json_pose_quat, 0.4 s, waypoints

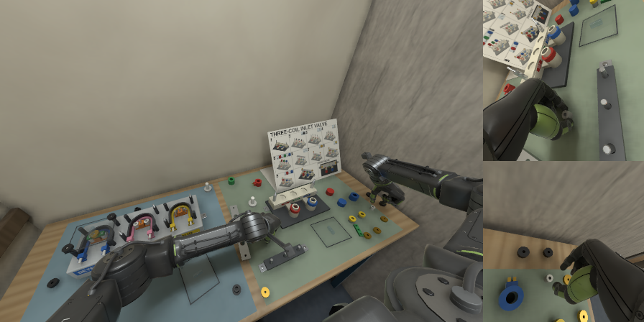R 290 -739 900, 0 0 -100, -50 -86 0, 14, tips 15 27 124, 15 67 125, 6 44 74, -10 40 66, -22 39 59. L 345 -249 856, 0 0 -100, -50 87 0, 5, tips 15 -32 124, 15 -61 125, 6 -44 74, -10 -40 66, -21 -39 60. Base. Camera 103 -38 1454, 73 -29 -61, -37 -93 0
{"right": {"position": [0.290, -0.739, 0.900], "rotation": [0.000, 0.965, -0.261, 0.001], "gripper": 0.014, "thumb": [0.015, 0.027, 0.124], "index": [0.015, 0.067, 0.125], "middle": [0.006, 0.044, 0.074], "ring": [-0.010, 0.040, 0.066], "little": [-0.022, 0.039, 0.059]}, "left": {"position": [0.345, -0.249, 0.856], "rotation": [0.001, 0.258, -0.966, -0.001], "gripper": 0.005, "thumb": [0.015, -0.032, 0.124], "index": [0.015, -0.061, 0.125], "middle": [0.006, -0.044, 0.074], "ring": [-0.010, -0.040, 0.066], "little": [-0.021, -0.039, 0.060]}, "base": [0.000, 0.000, 0.000]}

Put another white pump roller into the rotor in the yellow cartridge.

{"right": {"middle": [0.006, 0.043, 0.074], "little": [-0.021, 0.039, 0.060]}, "left": {"position": [0.346, -0.249, 0.877], "gripper": 0.000, "thumb": [0.016, -0.040, 0.122], "index": [0.017, -0.053, 0.123], "middle": [0.006, -0.044, 0.072], "ring": [-0.010, -0.041, 0.064], "little": [-0.021, -0.040, 0.058]}}
